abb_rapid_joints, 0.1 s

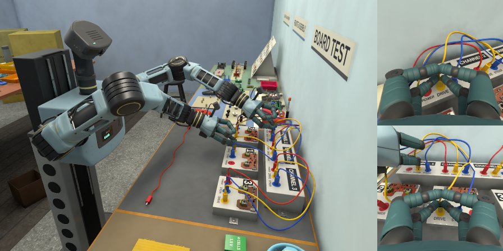R joints 127 1 -123 101 -130 65 25, 581 55 90, 91 7 -40, 8 -100 1, 0, tips 19 -4 109, 19 8 109, -19 8 131, -19 -8 131. L joints 114 38 -117 86 -122 26 -34, 721 142 118, 86 -30 -42, -34 -94 -4, 0, tips 19 4 109, 19 -8 109, -19 -9 131, -19 8 131. Torso joints 483. Base. Camera 612 -814 539, -21 88 -43, 97 22 -1
T_ROB_R: MoveAbsJ [126.9,1.0,-122.5,100.7,-130.2,64.6,24.8], vmax, fine, tool0;
T_ROB_R: g_MoveTo 0.0;
T_ROB_R: Set_thumb [18.6,-4.2,109.3];
T_ROB_R: Set_index [18.6,8.2,109.1];
T_ROB_R: Set_middle [-18.6,8.4,130.9];
T_ROB_R: Set_ring [-18.6,-8.3,131.0];
T_ROB_L: MoveAbsJ [113.6,38.3,-116.7,85.6,-122.4,26.1,-34.3], vmax, fine, tool0;
T_ROB_L: g_MoveTo 0.0;
T_ROB_L: Set_thumb [18.6,4.3,109.3];
T_ROB_L: Set_index [18.6,-8.0,109.2];
T_ROB_L: Set_middle [-18.6,-8.8,130.7];
T_ROB_L: Set_ring [-18.6,8.4,130.8];
Set_torso [482.8];
Set_base [0.0,0.0,0.0];

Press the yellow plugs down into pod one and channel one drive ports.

T_ROB_R: MoveAbsJ [126.0,0.3,-123.6,100.2,-131.0,64.2,25.9], vmax, fine, tool0;
T_ROB_R: Set_thumb [18.6,-3.1,107.6];
T_ROB_R: Set_index [18.6,5.2,107.3];
T_ROB_R: Set_middle [-18.6,-6.4,123.9];
T_ROB_R: Set_ring [-18.6,6.0,123.9];
T_ROB_L: MoveAbsJ [113.1,37.6,-117.9,84.9,-123.7,25.0,-32.6], vmax, fine, tool0;
T_ROB_L: g_MoveTo 0.1;
T_ROB_L: Set_thumb [18.6,3.2,107.9];
T_ROB_L: Set_index [18.6,-5.5,107.7];
T_ROB_L: Set_middle [-18.6,6.2,123.7];
T_ROB_L: Set_ring [-18.6,-6.4,123.9];
Set_torso [481.6];
Set_base [0.1,-0.1,0.0];
